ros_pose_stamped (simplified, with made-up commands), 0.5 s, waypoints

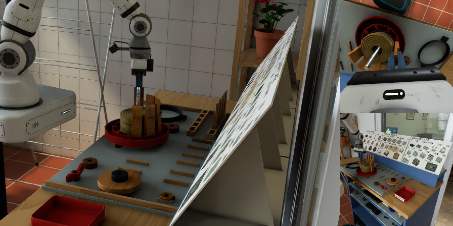R 417 186 160, 1 1 -100, -45 89 0, 7. Base. Camera 1111 -1098 604, -39 86 -33, 90 43 6
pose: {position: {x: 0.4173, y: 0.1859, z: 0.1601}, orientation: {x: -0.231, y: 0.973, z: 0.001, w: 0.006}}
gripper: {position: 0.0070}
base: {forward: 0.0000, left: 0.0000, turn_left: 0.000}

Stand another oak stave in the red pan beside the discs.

pose: {position: {x: 0.4163, y: 0.1853, z: 0.1527}, orientation: {x: -0.238, y: 0.971, z: 0.000, w: 0.003}}
gripper: {position: 0.0000}
base: {forward: -0.0002, left: 0.0000, turn_left: 0.000}
